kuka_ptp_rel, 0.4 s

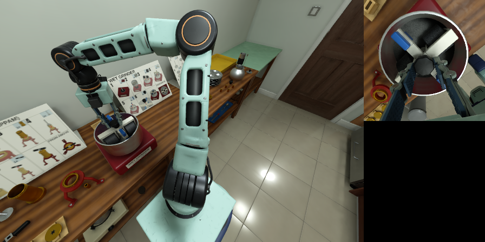R joints 60 43 92 107 137 -79 71, 450 27 251, -1 1 -100, -47 -88 -1, 40. Torso joints 337. Base. Camera -26 78 671, 45 -48 -75, -73 -68 0

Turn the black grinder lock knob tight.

PTP_REL {A1 0.16, A2 -0.12, A3 0.16, A4 -0.13, A5 0.16, A6 -0.19, A7 -0.16}
GRIP(58.0)
